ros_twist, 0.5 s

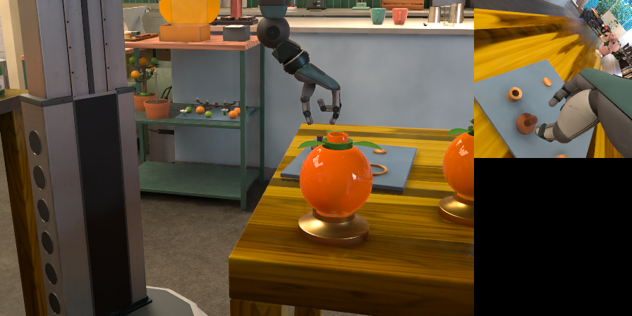R 432 327 94, 1 1 -100, 77 64 1, 22, tips 15 20 125, 16 72 125, 6 44 74. Camera 1203 -741 409, -67 68 -30, 71 70 -1

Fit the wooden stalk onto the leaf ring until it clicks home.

twist: {linear: {x: -0.001, y: 0.004, z: -0.025}, angular: {x: 0.00, y: 0.02, z: 0.02}}
gripper: {position: 0.022}
thumb: {thumb_x: 0.000, thumb_y: 0.000, thumb_z: 0.000}
index: {index_x: 0.000, index_y: 0.000, index_z: 0.000}
middle: {middle_x: 0.000, middle_y: 0.000, middle_z: 0.000}
